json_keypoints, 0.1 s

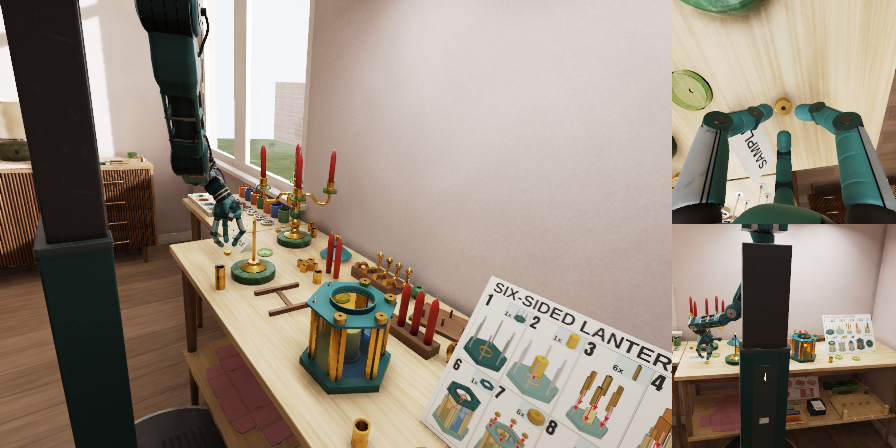R 294 308 51, 0 0 -100, -75 67 0, 31, tips 0 -24 153, 20 12 152, -21 12 152. Base. Camera -101 -814 544, 58 75 -33, 81 -58 9
{"arm": {"points": [293.6, 308.7, 170.8, 312.8, 291.4, 50.9, 274.9, 325.3, 50.7], "thumb": [0.0, -23.8, 152.7], "index": [20.2, 11.7, 152.2], "middle": [-20.8, 12.0, 152.1]}, "base": [0.0, 0.0, 0.000]}

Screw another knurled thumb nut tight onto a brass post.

{"arm": {"points": [293.6, 308.8, 166.3, 312.9, 291.4, 46.4, 274.8, 325.5, 46.2], "thumb": [0.0, -23.9, 152.7], "index": [20.7, 11.5, 152.3], "middle": [-21.1, 12.1, 152.2]}}
